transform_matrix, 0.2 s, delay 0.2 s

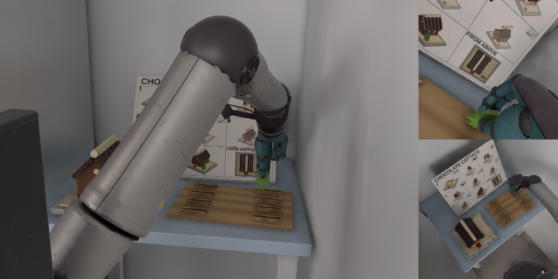R 657 -201 70, 0 -1 -100, 100 1 0, 3, tips 15 38 124, 24 57 125, 6 56 125, -10 40 62, -21 39 56. Base. Camera -307 -244 430, 94 18 -28, 19 -98 2
matrix: -0.005 1.000 0.003 0.657 1.000 0.005 -0.009 -0.201 -0.009 0.003 -1.000 0.070; gripper: 0.003; thumb: 0.015 0.038 0.124; index: 0.024 0.057 0.125; middle: 0.006 0.056 0.125; ring: -0.010 0.040 0.062; little: -0.021 0.039 0.056
base: 0.000 0.000 0.000

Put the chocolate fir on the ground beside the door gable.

matrix: -0.033 0.999 0.004 0.603 0.999 0.033 -0.010 -0.105 -0.010 0.004 -1.000 0.086; gripper: 0.000; thumb: 0.016 0.054 0.119; index: 0.023 0.049 0.122; middle: 0.005 0.047 0.121; ring: -0.010 0.041 0.057; little: -0.021 0.040 0.053
